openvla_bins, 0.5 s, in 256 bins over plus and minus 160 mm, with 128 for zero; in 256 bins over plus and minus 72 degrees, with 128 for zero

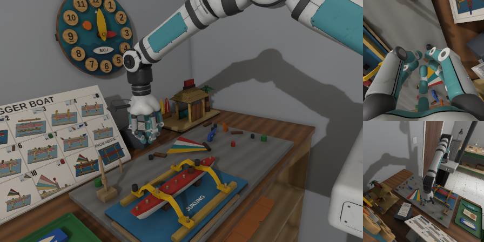R -113 55 806, 7 94 34, 55 -32 77, 20, tips 0 -18 146, 17 -5 147, 11 14 147, -11 14 146, -17 -6 147. Base. Camera 432, -6 -94 -35

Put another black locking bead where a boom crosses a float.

130 149 147 128 123 126 33 128 128 128 128 128 128 128 128 128 128 128 128 128 128 128 128 128 128
